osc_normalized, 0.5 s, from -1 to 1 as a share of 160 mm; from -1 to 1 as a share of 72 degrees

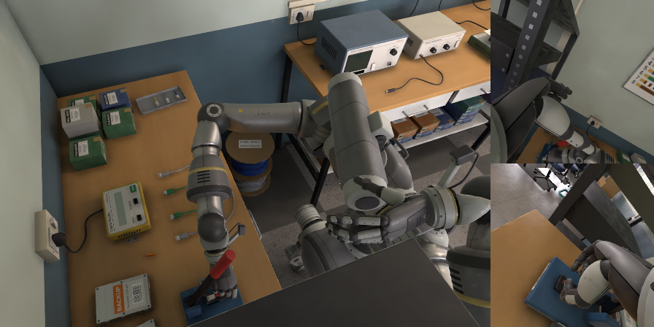R 618 78 65, 3 0 -100, 3 100 0, 8, tips 14 25 91, 15 53 92, 5 37 62, -8 34 56, -18 33 50. L 436 167 546, 54 -78 -30, -83 -55 -7, 81, tips 13 10 103, 18 -89 104, 3 -89 105, -11 -90 102, -24 -88 86. Camera 690 371 1004, -22 -57 -79, -93 36 1

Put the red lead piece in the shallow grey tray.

[0.133, 0.022, -0.191, 0.000, 0.000, 0.000, 0.90, 0.002, 0.012, -0.003, 0.003, -0.011, -0.002, 0.007, -0.001, -0.001, 0.000, 0.000, 0.000, -0.001, 0.000, -0.007, 0.000, 0.000, 0.000, 0.000, 0.000, 0.000, -1.00, 0.000, 0.000, 0.000, 0.000, 0.000, 0.000, 0.000, 0.000, 0.000, 0.000, 0.000, 0.000, 0.000, 0.000, 0.000]
